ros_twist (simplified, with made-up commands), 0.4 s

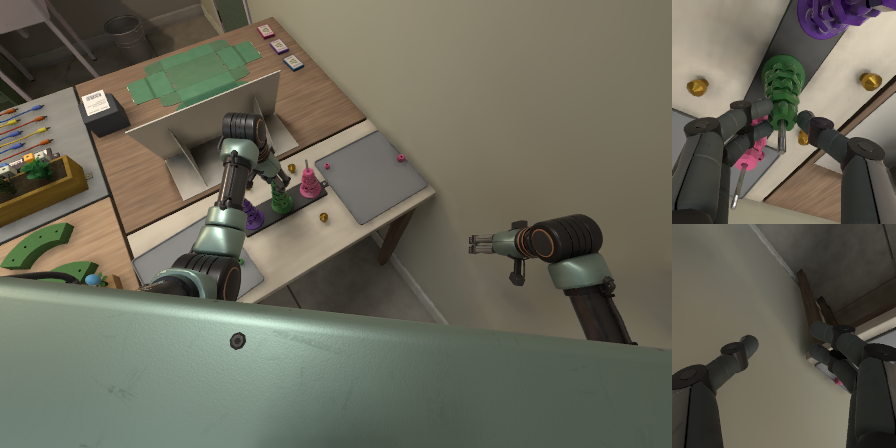R 401 -340 171, 30 0 -95, -1 100 0, 48, tips 0 -33 146, 12 32 146, -12 32 147. L 554 229 137, 12 -5 -99, 41 91 0, 21, tips 0 20 146, 12 -18 146, -12 -18 147. Base. Camera 114 5 815, 43 5 -90, 10 -99 0

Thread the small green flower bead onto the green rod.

right_twist: {linear: {x: 0.000, y: 0.000, z: 0.000}, angular: {x: 0.00, y: 0.00, z: 0.00}}
right_gripper: {position: 0.048}
right_thumb: {thumb_x: 0.000, thumb_y: 0.000, thumb_z: 0.000}
right_index: {index_x: 0.000, index_y: 0.000, index_z: 0.000}
right_middle: {middle_x: 0.000, middle_y: 0.000, middle_z: 0.000}
left_twist: {linear: {x: -0.008, y: 0.002, z: 0.025}, angular: {x: 0.00, y: 0.00, z: 0.00}}
left_gripper: {position: 0.038}
left_thumb: {thumb_x: 0.000, thumb_y: 0.024, thumb_z: -0.002}
left_index: {index_x: 0.000, index_y: -0.023, index_z: 0.000}
left_middle: {middle_x: 0.000, middle_y: -0.029, middle_z: -0.002}
cmd_vel: {linear: {x: 0.000, y: 0.000}, angular: {z: 0.000}}
